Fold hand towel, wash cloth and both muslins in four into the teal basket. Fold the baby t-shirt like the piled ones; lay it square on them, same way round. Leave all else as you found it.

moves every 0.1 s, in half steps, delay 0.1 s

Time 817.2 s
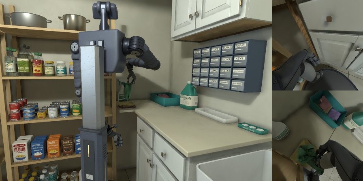C508 R485536641456588484583547529000t515542622i521557625m504556624r487552622l473555610e542490584 L471653546529593476453492412024t515473624i521433625m504433625r488433622l472431609e397544548

hold
hold
hold
hold
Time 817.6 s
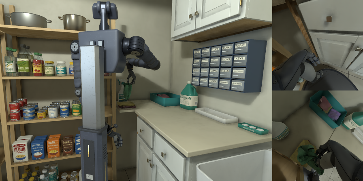C508 R485536641456588484583547529000t515542622i521557625m504556624r487552622l473555610e542490584 L471653546529593476453492412024t515473624i521433625m504433625r488433622l472431609e397544548

hold
hold
hold
hold
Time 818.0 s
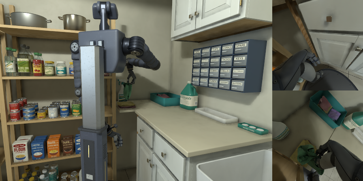C508 R485536641456588484583547529000t515542622i521557625m504556624r487552622l473555610e542490584 L471653546529593476453492412024t515473624i521433625m504433625r488433622l472431609e397544548

hold
hold
hold
hold
hold
